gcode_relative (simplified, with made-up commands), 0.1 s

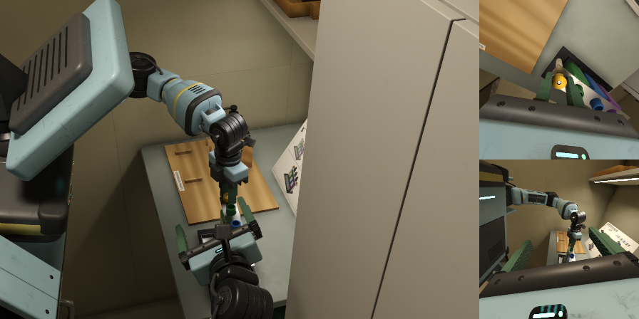R 370 -91 410, -8 99 -7, 94 10 34, 110. L 459 270 140, 0 0 -100, 44 -90 0, 27. Base. Camera 282 -795 1081, 15 78 -60, 98 -17 2

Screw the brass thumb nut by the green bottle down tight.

T2 G91 G1 X0.0 Y0.0 Z0.0 A0.1 B0.1 C-12.2 S0.5
